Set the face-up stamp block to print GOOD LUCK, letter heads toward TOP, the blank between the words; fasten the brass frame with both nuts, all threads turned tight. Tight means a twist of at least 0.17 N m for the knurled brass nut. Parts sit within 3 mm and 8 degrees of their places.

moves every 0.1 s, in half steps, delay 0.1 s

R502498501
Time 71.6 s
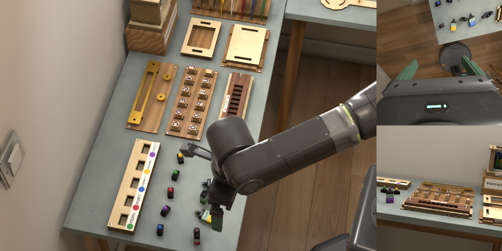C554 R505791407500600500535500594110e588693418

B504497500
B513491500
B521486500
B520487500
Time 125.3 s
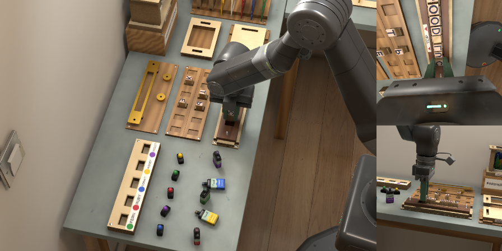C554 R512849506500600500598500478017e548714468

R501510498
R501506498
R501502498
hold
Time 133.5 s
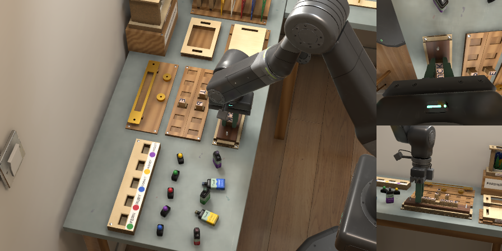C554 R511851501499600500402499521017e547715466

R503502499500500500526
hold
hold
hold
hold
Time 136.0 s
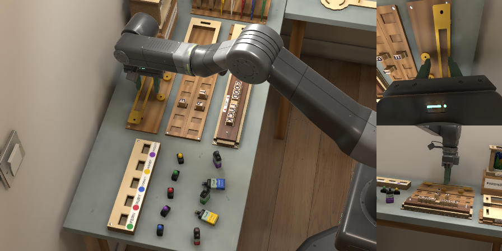C554 R452850532501600500402501522043e521754479

hold
hold
R501498498
hold
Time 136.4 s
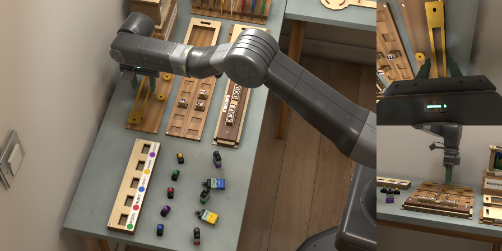C554 R450850533500600500402500522043e519759480

hold
R503508499
R503518497
R502520496
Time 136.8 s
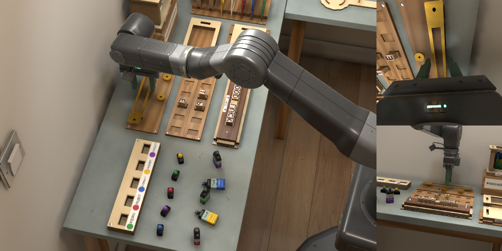C554 R450851533500600500402500522043e519759480

R501514498
R501506498
hold
hold
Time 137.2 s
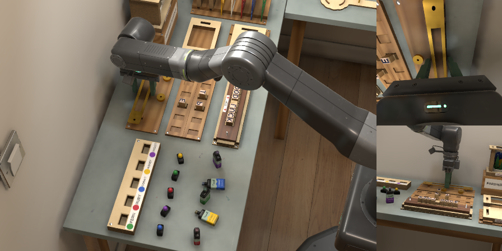C554 R450855533500600500402500522043e519761480

R503498499500500500460
R503498499500500500460
R503498499500500500460
R501498498
R501498498500500500466
hold
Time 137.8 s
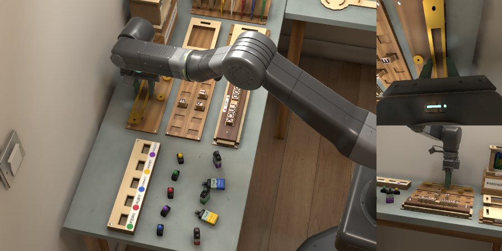C554 R450855533500600500402500522033e519761480

R501488498
R503470499
R517454496
R543450490
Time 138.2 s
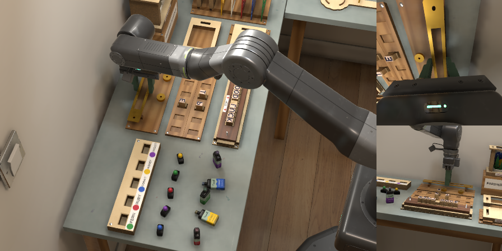C554 R451851532500600500402500522033e519759480

R569458486
R588478481
R601494477
R603496476500498500500
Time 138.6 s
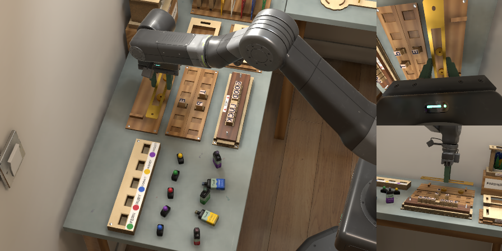C554 R466845529500600500402500522033e527742478

R603496476
R603496476
R599496477
R594496477
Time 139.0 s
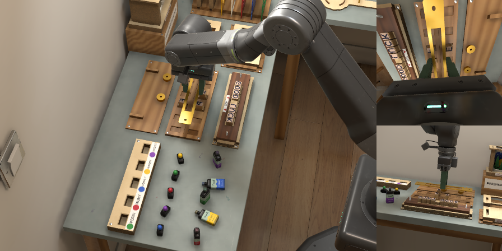C554 R489844524499600500402499521033e539727476

R588498481
R579500483
R565502486
R553504488
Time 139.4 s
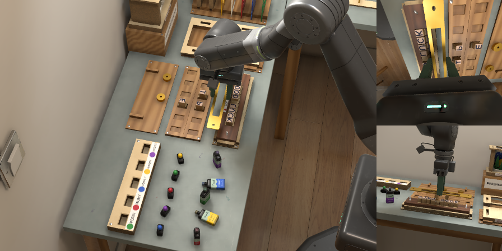C554 R507845521500600500402499521033e548718474

R539506490
R527506492
R518504494
hold
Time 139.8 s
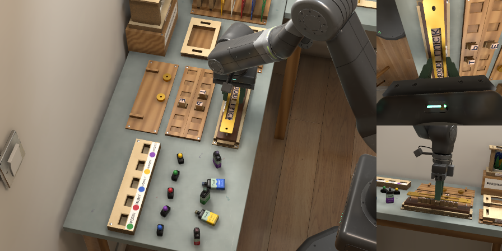C554 R514846519500600500402500521033e551715474

hold
hold
R501500498
R501502498500502500500
R499504497
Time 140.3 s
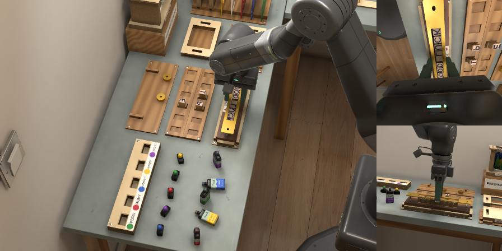C554 R515847519500600500402500521033e551715474

R501506498
R501508498
R501508498
R501508498
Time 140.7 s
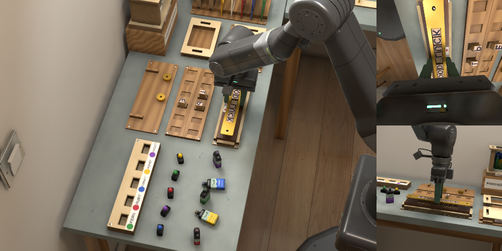C554 R514849519500600500402500522033e550716475

R501506498
R503506499
R503506499
R501506498
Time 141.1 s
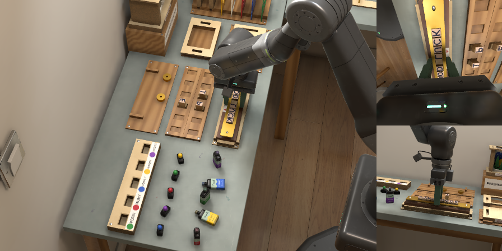C554 R514850519500600500402500522033e549717475

R501506498
R501504498
R503502499
hold
hold
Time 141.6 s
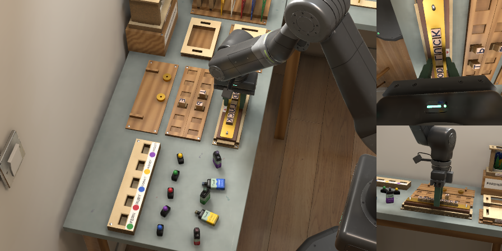C554 R514852519500600500402500522033e549718476

R501498498
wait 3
R503498499500500500510
R503498499500500500507
hold
hold
R501492498
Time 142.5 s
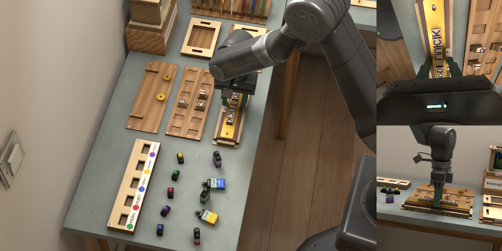C554 R514852519500600500402500522043e549718476

R501476498
R489464500
R458464506500498500500
R430474512500494500500
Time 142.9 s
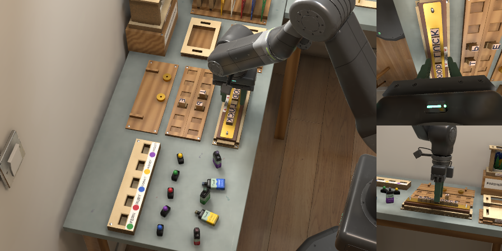C554 R512846519500600500402500521040e550716475

R409488514500492500500
R400498516500490500500
R397502517500490500500
R400504516499490502500
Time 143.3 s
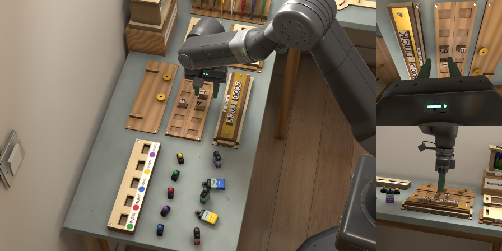C554 R492844522501600500401501515040e543722475

R400510516501490503500
R407518515501492503500
R421524512
R440524509500498500500
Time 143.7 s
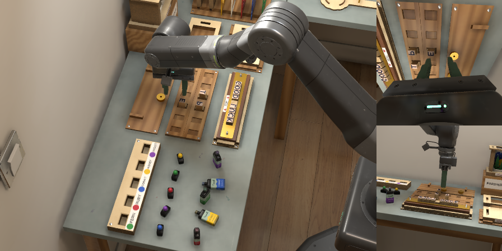C554 R471848526500600500400500509040e531735476

R458520506
R474512504
R490504502
hold
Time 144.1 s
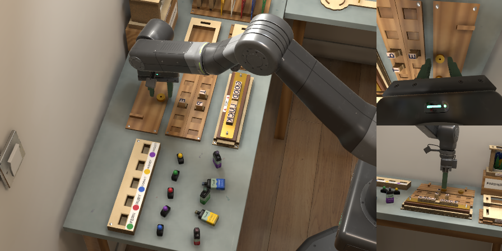C554 R463851528501600500400501508040e525745478

hold
R501510498
R501520498501500503500
R501522498
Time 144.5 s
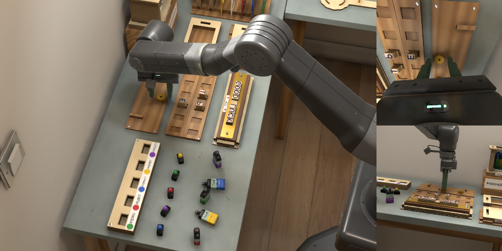C554 R462853528500600500400500508040e525746478

R501516498
R501510498
hold
hold
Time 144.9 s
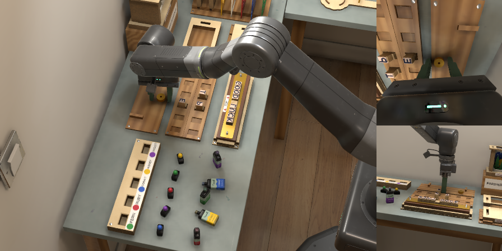C554 R462857528499600500400499508040e524748478

hold
R503498499500500500460
hold
hold
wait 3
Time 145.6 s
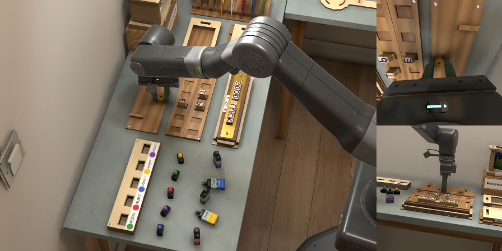C554 R462856528499600500400499508024e524748478

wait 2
R501488498
R501470498
R506450496500496500500
R515434489500486500500
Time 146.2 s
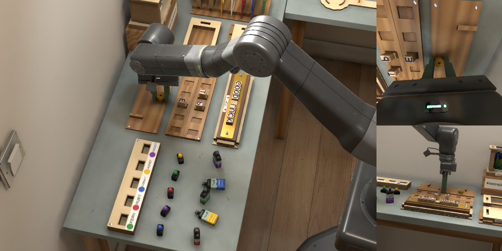C554 R462854528499600500400499508023e525746478

R535442474500474500500
R561468454500464500500
R577490441500456500500
R582498439501450498500
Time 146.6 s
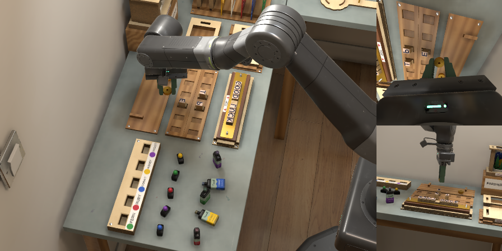C554 R468844524499600500400499494023e531734474

R582498439501448498500
R580498438499448497500
R579498442498452499500
R575500445500458500500
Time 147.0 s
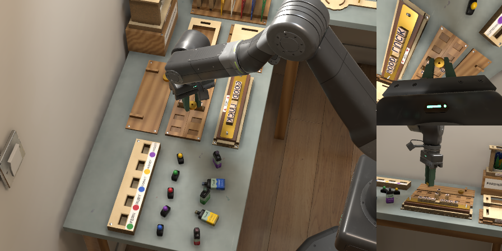C554 R487843509500600500412500453023e540721467

R567498450500466500500
R558498455501472498500
R550502465501482498500
R540508471500492500500
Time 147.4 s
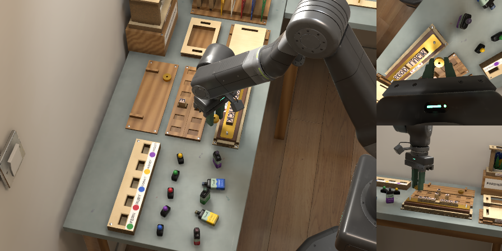C554 R502843498500600500427500431023e547713461

R529512478498496499500
R520512484
R512508492
hold
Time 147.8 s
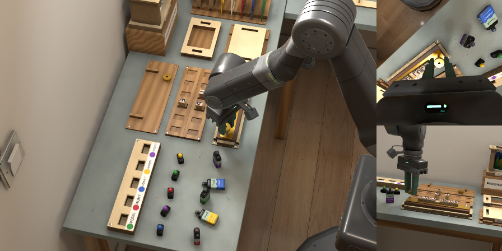C554 R508846493500600500431500428023e549711459

R503500499
hold
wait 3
R503500499
R503502499
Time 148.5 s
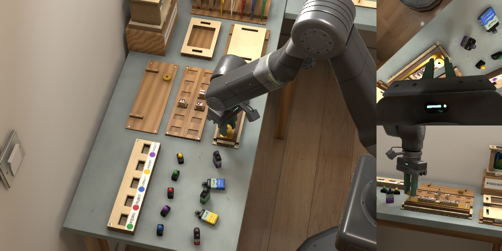C554 R509846493500600500431500428023e549711459

R503506499
R502508501
R500508500
R501506498
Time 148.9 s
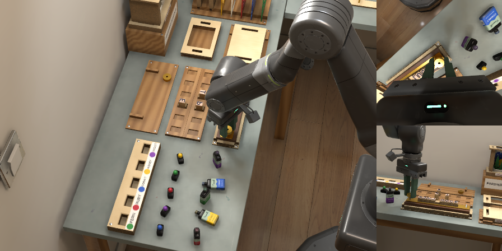C554 R509848493500600500431500428023e548712460

R501508498
R503508499
hold
hold
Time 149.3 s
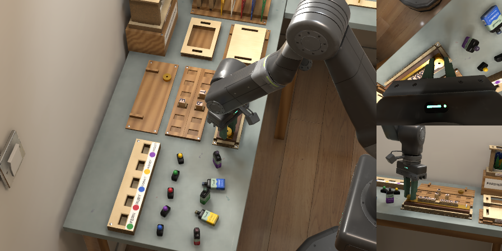C554 R509850493500600500431500428023e547713460

R502500501500546500500
R502500501500590500500
R502500501502606501500
R503500499502608501500
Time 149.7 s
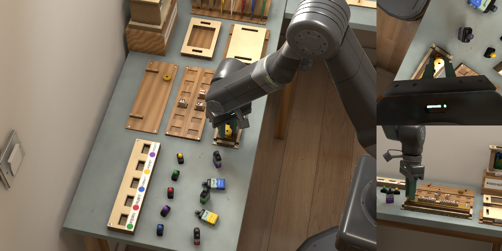C554 R509850493500600500407500463023e547713460

R503500499500608500500
R503500499500608500500
R503500499500608500500
R503500499500608500500
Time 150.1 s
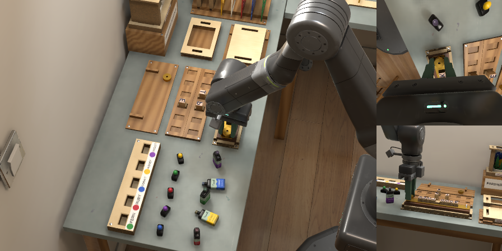C554 R509850493500600500409500542023e547713460

R503500499500608500500
R503500499500608500500
R503500499500608500500
R503500499500608500500
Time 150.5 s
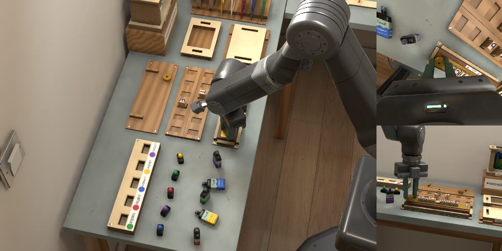C554 R509850493500600500469500595023e547713460

R503500499500608500500
R503500499500608500500
R503500499500608500500
R503500499500608500500
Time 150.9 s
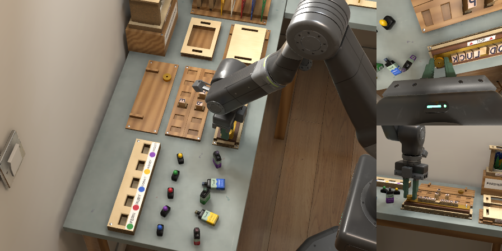C554 R509850493500600500547500588023e547713460

R503500499500608500500
R501500498500608500500
R501500498500608500500
R501500498500608500500
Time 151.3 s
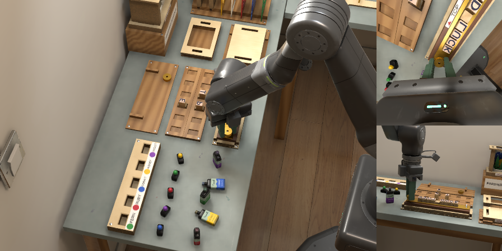C554 R509850493500600500596500526023e547713460

R501500498500608500500
R501500498500608500500
R501500498500608500500
R501500498500608500500
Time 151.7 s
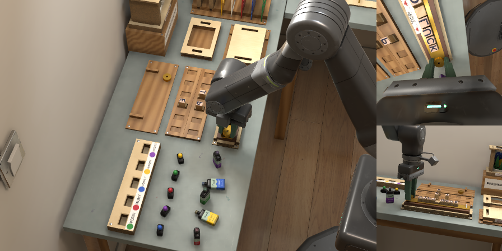C554 R509850493500600500585500448023e547713460

R501500498500608500500
R501500498500608500500
R501500498500608500500
R501500498500602500500
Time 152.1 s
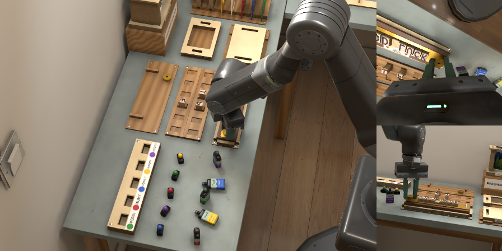C554 R509850493500600500521500402023e547713460

R501500498500564500500
R501500498500522500500
hold
hold
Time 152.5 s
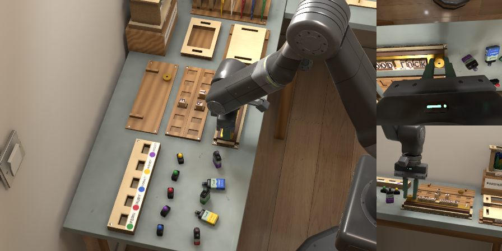C554 R509850493500600500483500402023e547713460

R501500498500500500510
R501500498500500500508
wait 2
R502498501500476500500
R502498501500432500500
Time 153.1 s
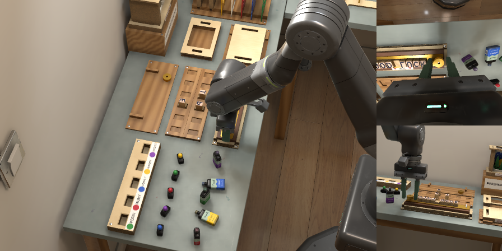C554 R509850493500600500483500402031e546713460

R502498501500400500500
R503498499500392500500
R503498499500392500500
R501500498500390500500
